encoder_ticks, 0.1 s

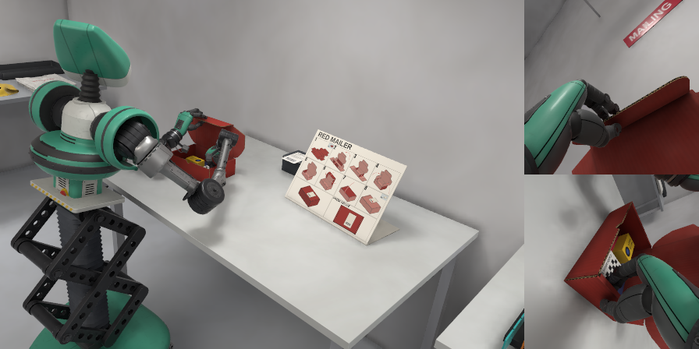R joints 42 38 -31 103 71 -72 -63, 538 -125 57, 38 1 -92, -1 100 0, 9, tips 17 34 125, 26 58 126, 10 58 124, -10 43 56, -22 42 50. L joints 60 29 -81 106 -66 -78 100, 582 13 232, 99 -1 -11, -11 -2 -99, 3, tips 14 -37 124, 25 -55 126, 3 -55 124, -10 -43 56, -22 -42 51. Torso joints 220. Base. Camera -749 -1347 858, 72 55 -42, 63 -77 6
2524,2484,1693,3215,2856,1229,1326,9,17,34,125,26,58,126,10,58,124,-10,43,56,-22,42,50,2731,2377,1132,3259,1293,1165,3180,3,14,-37,124,25,-55,126,3,-55,124,-10,-43,56,-22,-42,51,220,0,0,2048

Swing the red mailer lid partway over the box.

2524,2484,1693,3215,2855,1229,1326,25,16,25,124,26,69,125,9,69,125,-10,42,60,-21,40,53,2730,2376,1132,3256,1295,1165,3180,20,15,-28,124,26,-68,125,3,-67,124,-10,-42,60,-22,-40,54,220,0,0,2048
